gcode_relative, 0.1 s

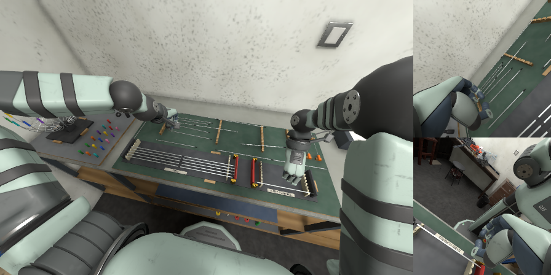R 376 -236 156, 0 -13 -99, -99 13 -2, 3, tips 14 28 91, 15 50 92, 5 37 62, -9 34 55. L 476 224 205, 0 0 -100, -100 1 0, 2, tips 14 -29 91, 15 -51 92, 5 -37 62, -8 -34 55. Base. Head 12 52. Camera 128 10 626, 60 13 -79, 21 -98 0

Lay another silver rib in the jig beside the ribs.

T1 G91 G1 X0.2 Y0.4 Z0.1 A0.0 B0.0 C0.0 S2.9
T2 G91 G1 X0.2 Y0.5 Z-0.2 A0.0 B0.0 C0.0 S2.5
M100 (base) 0.5 21.9 0.0
